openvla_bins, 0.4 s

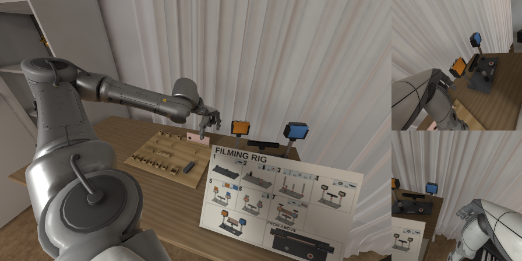R 532 109 318, -26 73 64, 56 -42 71, 104, tips 9 -10 133, 25 112 135, 7 113 135, -11 113 131. L 66 7 653, 7 84 54, -72 42 -56, 56, tips 11 -2 134, 16 -100 136, 7 -47 80, -11 -44 71. Base. Head 46 33. Camera 587, 0 -84 -55

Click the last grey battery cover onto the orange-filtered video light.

128 128 128 128 128 128 255 128 128 128 128 128 128 128 128 128 128 128 128 69 165 143 116 104 106 137 128 128 128 128 128 128 128 128 128 128 128 128 128 128 128 128 128
